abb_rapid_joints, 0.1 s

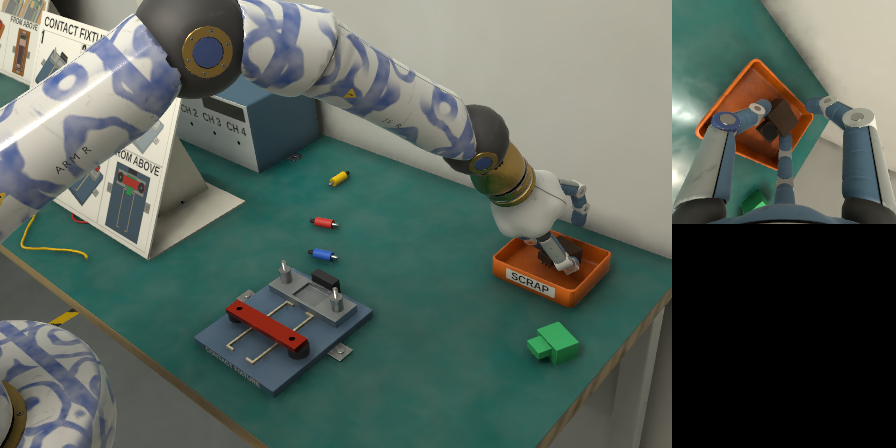R joints 19 62 -4 69 27 16 31, 746 -247 49, 56 -14 -81, 17 -95 28, 47, tips 0 -26 151, 31 18 147, -27 18 149. Torso joints 526. Base. Camera 8 -615 651, 57 60 -57, 67 -73 -11
MoveAbsJ [18.8,61.7,-4.5,68.6,27.3,16.1,31.5], vmax, fine, tool0;
g_MoveTo 46.9;
Set_thumb [0.0,-26.1,151.2];
Set_index [30.9,17.8,146.5];
Set_middle [-27.1,18.0,148.8];
Set_torso [526.3];
Set_base [0.0,0.0,0.0];

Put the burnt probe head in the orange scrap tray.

MoveAbsJ [19.2,62.9,-3.8,68.2,27.4,15.1,31.0], vmax, fine, tool0;
g_MoveTo 32.2;
Set_thumb [0.0,-20.7,149.9];
Set_index [30.7,17.7,146.4];
Set_middle [-22.5,12.5,147.3];
Set_base [-0.1,0.1,0.0];
